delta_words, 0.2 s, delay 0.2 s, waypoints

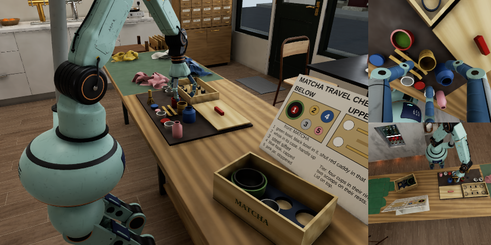R -23 480 1165, 7 99 -9, 61 -11 -78, 73, tips 0 -44 147, 38 22 147, -39 22 147. Base. Camera 583, -1 47 88, 100 2 0

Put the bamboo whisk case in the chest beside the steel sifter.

R down 13 away 5 tipaway 1 open 1t500500500i500500500m500500500 B500500500
